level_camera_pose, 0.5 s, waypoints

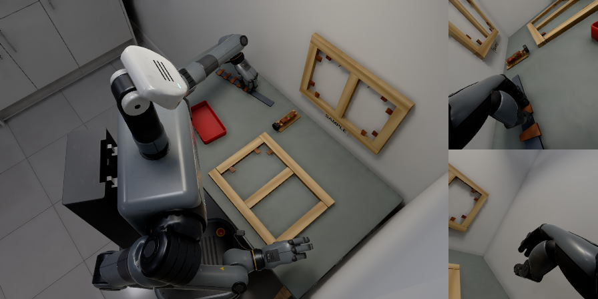R 192 1074 256, 78 57 27, 60 -80 -6, 25, tips 17 26 124, 25 67 124, 6 68 124, -13 40 67. L 44 1202 1001, 0 100 1, -80 -1 60, 12, tips 16 -32 124, 25 -60 126, 6 -60 125, -13 -40 66. Base. Camera 1226, -4 87 49, 100 5 0
R548768314578557527560420494025t500500500i500500500m500500500r500500500 L511800500500600501420499560012t500500500i500500500m500500500r500500500 B500500500

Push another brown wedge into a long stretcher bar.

L511801500500600501420499560000t501490497i499508498m500504499r500500497
